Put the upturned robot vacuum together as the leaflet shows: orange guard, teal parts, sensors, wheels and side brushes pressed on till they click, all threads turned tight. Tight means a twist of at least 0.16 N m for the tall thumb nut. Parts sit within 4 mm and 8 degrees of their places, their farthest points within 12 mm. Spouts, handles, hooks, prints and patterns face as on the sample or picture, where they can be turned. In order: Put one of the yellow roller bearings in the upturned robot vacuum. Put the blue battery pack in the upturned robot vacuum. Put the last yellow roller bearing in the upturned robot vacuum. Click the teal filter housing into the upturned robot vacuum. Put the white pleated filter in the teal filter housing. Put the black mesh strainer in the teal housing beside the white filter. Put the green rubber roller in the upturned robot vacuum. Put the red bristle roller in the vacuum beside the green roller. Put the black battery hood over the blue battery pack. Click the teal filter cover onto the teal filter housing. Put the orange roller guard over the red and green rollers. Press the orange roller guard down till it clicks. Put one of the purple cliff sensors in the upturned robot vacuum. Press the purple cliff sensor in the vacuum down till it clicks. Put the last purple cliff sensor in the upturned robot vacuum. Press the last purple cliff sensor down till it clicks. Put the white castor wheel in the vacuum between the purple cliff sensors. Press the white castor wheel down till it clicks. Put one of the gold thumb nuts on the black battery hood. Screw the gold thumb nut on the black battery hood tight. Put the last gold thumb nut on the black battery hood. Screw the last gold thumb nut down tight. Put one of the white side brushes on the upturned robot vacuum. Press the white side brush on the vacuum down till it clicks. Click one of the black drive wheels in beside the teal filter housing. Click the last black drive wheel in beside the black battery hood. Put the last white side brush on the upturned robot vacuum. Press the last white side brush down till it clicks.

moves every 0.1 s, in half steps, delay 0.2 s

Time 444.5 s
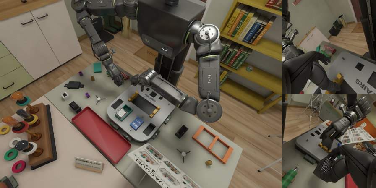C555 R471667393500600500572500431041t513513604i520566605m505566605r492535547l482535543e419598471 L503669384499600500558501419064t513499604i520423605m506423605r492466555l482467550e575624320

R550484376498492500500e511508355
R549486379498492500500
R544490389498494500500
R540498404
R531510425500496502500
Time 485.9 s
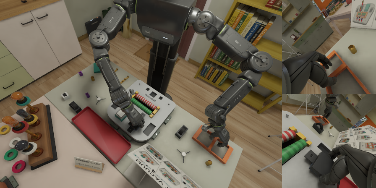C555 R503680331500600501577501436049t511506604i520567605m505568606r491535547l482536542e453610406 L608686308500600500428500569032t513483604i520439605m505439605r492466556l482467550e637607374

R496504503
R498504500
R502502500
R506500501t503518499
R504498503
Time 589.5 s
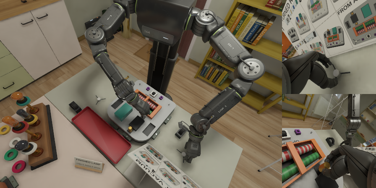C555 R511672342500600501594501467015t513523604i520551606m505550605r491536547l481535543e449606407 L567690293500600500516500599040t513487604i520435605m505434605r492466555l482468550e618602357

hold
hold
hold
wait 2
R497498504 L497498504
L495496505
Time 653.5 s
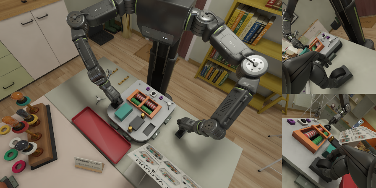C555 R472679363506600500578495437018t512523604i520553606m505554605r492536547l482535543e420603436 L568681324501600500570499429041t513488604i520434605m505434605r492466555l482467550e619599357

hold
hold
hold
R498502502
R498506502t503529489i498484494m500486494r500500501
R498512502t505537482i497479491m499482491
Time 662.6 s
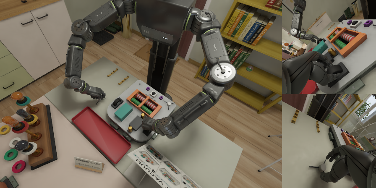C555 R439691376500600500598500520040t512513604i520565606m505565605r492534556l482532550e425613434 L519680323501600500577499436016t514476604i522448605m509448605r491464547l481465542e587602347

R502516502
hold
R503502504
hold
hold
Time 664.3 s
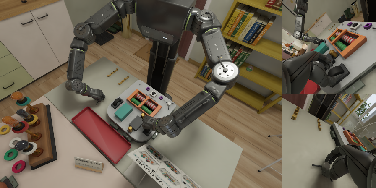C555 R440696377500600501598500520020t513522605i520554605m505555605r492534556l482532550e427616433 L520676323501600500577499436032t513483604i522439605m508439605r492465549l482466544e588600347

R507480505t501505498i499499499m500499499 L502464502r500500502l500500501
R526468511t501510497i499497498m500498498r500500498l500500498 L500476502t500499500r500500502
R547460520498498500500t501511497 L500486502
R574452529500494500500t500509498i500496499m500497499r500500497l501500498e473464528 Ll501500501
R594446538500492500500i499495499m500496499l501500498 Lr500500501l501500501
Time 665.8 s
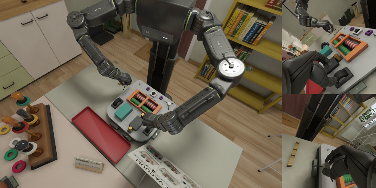C555 R485675394500600500595500530015t512524604i520552605m505553605r492534549l482533544e420604438 L520668323501600500577499436034t513484604i520438605m506438605r492466556l482467550e591596347

R577514530500496500500r499501499l500501500
R555524523500496500500
R530526514
R513520508
R503512504
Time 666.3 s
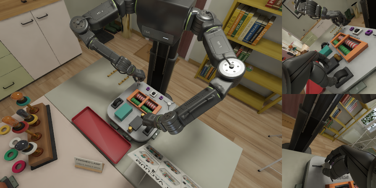C555 R504675401499600500594501534015t512524604i520552605m505553605r492535548l482534543e426606429 L520668323501600500577499436034t513484604i520438605m506438605r492466556l482467550e591596347

hold
hold
hold
hold
R499500504502502498500
R499502504503502496500
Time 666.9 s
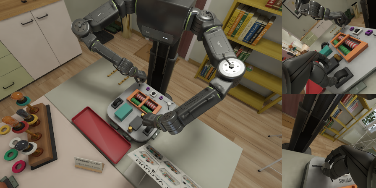C555 R506678402500600500594500534015t512524604i520552605m505553605r491535548l482534543e427608428 L520668323501600500577499436034t513484604i520438605m506438605r492466556l482467550e591596347

R499506504
R498510502504502497500
R498514502
R500514502
R500514502
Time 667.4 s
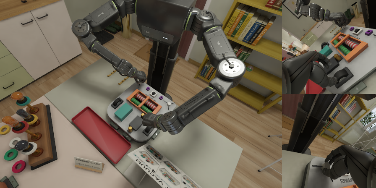C555 R506680402502600502594497533015t512524604i520552605m505553605r491535548l482534543e427610429 L520668323501600500577499436034t513484604i520438605m506438605r492466556l482467550e591596347

R500514502
R500514502
R501510504
hold
hold
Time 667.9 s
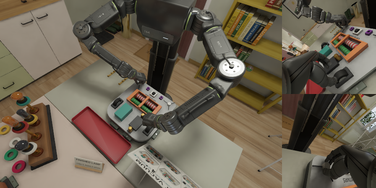C555 R506683402502600503594497533015t512524604i520552605m505553605r491535548l482534543e427612429 L520668323501600500577499436034t513484604i520438605m506438605r492466556l482467550e591596347

R500500502t500508498i499496499m500496498r500501499
Rt500502500i500499500m500499500r500501500
R500498502t500499500i500501500m500501500r500499500
R500498502498500500500t500499500i500501500m500502500r500499500
R500496502496498503500t500498500i500502500m500502500
R501490504493496505500t500498500i500503500m500503500
R501480504t500497500i500503500m500503500
R504474503i500504500m500503500r500500502l500499502
R519478508t501499500r500499505l500499503
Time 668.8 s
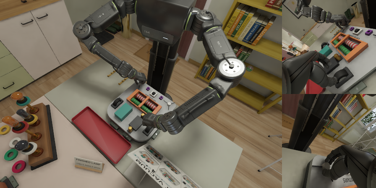C555 R506682402501600501594499534021t512522604i520554605m505555605r491535548l482535543e427611429 L520668323501600500577499436034t513484604i520438605m506438605r492466556l482467550e591596347

R532490512l500499502e514496480
R530504512i500501500m501501500l500499504
R517514508i500501500r500500502
R506522503r500500502
R500526502
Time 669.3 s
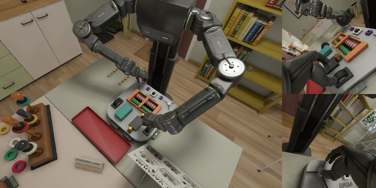C555 R510679404500600499594501535026t513520604i520558605m505558605r492534552l482533546e428609426 L520668323501600500577499436034t513484604i520438605m506438605r492466556l482467550e591596347

R500532502r500500502l501500501
R498536502
R498536502t499500501
R498532502
R499516504t498501502
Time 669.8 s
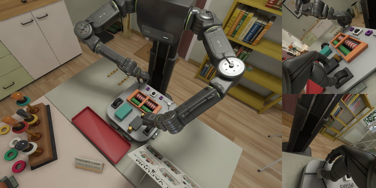C555 R511681404498600498594502535027t514519603i520559605m506559605r492534555l482533549e430610425 L520668324501600500577499436034t513484604i520438605m506438605r492466556l482467550e590596347

R500500500500500500500t498498502i500502500m500502500 L500500500
Rt497497502
L500498502
Rt496495501
Rt496495501
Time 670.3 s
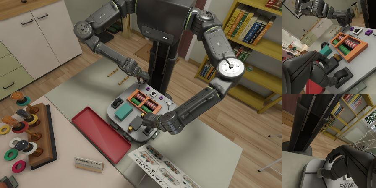C555 R510681403496600498594504535027t515521604i520560605m506560605r492534555l482533550e430610425 L520669323501600500577499436034t513484604i520438605m506438605r492466556l482467550e590596347

R498500500t496495501 L500496502t499504500i500496500m500496500
R496492501t495495500 L504490497t499510500i500490500m500490500
R489482506500502498500 L513484490500496500500t500513500i500487500m500487500
R474470518500508498500t499498499 L529480478500492500500t500510500
R458464530500512498500t502502499 L546482466500488500500
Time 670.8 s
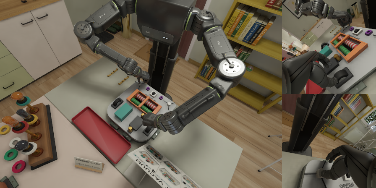C555 R510681403497600498594504534032t512517605i520561605m506561605r492534555l482533550e430610425 L520668323501600500577499436041t513487604i520434605m506434605r492466556l482467550e591596347

R443468540502516498500 L557490458500486500500
R433476545502518498500t502502500e446472584 L562500453500484500500e521502503
R427482546502520498500e448472594 L560510452500484500500
R427484546502520498500e454476599 L560514452498486500500
R427486546502520498500e459476604 L559516454500486498500
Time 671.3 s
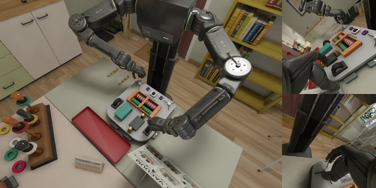C555 R501674409498600499597502526032t512517604i520561605m506561605r492534555l482533550e421605437 L529665316501600501582500443060t513497604i520424605m506424605r492466556l482467550e596595348

R429484546502520498500 L555514458500486498500
R433484543502520498500 L544510466500488500500
R440486538502518498500 L531508478498492500500
R452490533500514498500 L519504487
R465494523
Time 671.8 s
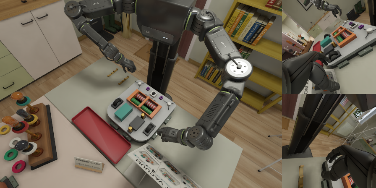C555 R486671418500600499599500511031t512517605i520561605m506561605r492534555l482533550e412600460 L541669306501600501588500452060t513497604i520424605m506424605r492466556l482467550e599598348

R482496514500504500500
hold
hold
L500498502
hold
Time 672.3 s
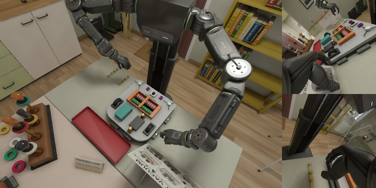C555 R478669423501600499600499504031t512517605i520561605m506561605r492534555l482533550e411598471 L543669304501600500589499453060t513497604i520424605m506424605r492466556l482467550e599598349

R500500502
hold
hold
hold
hold
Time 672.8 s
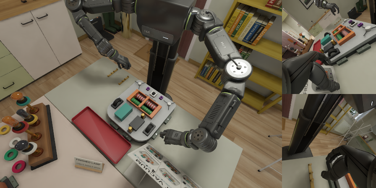C555 R478669423501600499600499504031t512517605i520561605m506561605r492534555l482533550e411598471 L543669304501600500588499453060t513497604i520424605m506424605r492466556l482467550e599598349

hold
hold
hold
hold
hold
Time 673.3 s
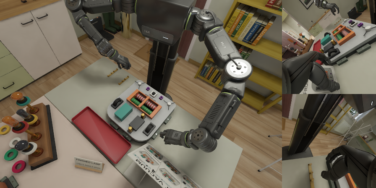C555 R478669423501600499600499504031t512517605i520561605m506561605r492534555l482533550e411598471 L543669304501600500588499453060t513497604i520424605m506424605r492466556l482467550e599598349

done
